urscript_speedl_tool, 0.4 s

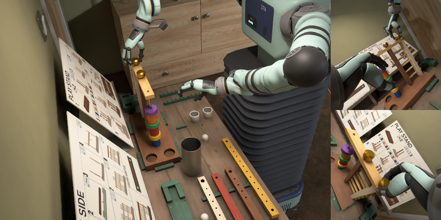R -161 585 989, 1 100 1, -78 1 -63, 22, tips 14 22 104, 17 53 105, 2 60 106. L 24 661 858, -54 79 29, 83 55 4, 46, tips 13 -10 104, 18 -69 105, 3 -69 105. Base. Camera 882, -6 64 77, 100 9 0

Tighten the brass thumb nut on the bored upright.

speedl(in_tool([-0.002, 0.001, -0.001, -0.01, 0.00, -1.09]), a=5) # right
rq_move(149) # right
set_thumb([0.000, 0.008, 0.003]) # right
set_index([0.000, 0.005, 0.001]) # right
set_middle([0.000, 0.000, 0.000]) # right
speedl(in_tool([0.000, 0.000, 0.000, 0.00, 0.00, 0.00]), a=5) # left
rq_move(108) # left
set_thumb([0.000, 0.000, 0.000]) # left
set_index([0.000, 0.000, 0.000]) # left
set_middle([0.000, 0.000, 0.000]) # left
set_base([0.000, 0.000, 0.000])
